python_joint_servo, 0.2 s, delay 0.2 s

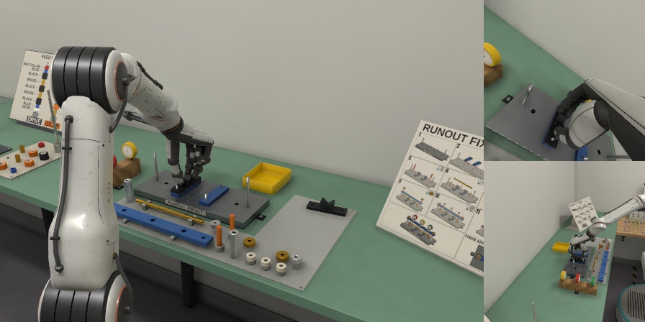R joints -26 17 102 -39 36 39, 662 248 46, 0 2 -100, 100 -2 0, 30, tips 21 41 176, 34 92 178, 9 92 177, -14 60 79, -31 60 72. Torso joints 373. Base. Camera -307 -487 651, 79 45 -42, 49 -87 0
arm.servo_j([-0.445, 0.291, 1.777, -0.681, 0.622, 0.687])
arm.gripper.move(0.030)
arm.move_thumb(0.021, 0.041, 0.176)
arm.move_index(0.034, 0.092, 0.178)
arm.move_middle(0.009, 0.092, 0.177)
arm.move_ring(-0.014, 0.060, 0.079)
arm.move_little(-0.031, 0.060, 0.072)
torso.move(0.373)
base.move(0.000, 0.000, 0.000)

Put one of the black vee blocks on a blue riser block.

arm.servo_j([-0.445, 0.294, 1.777, -0.682, 0.620, 0.690])
arm.gripper.move(0.036)
arm.move_thumb(0.021, 0.037, 0.176)
arm.move_index(0.034, 0.095, 0.178)
arm.move_middle(0.009, 0.095, 0.178)
arm.move_ring(-0.015, 0.060, 0.080)
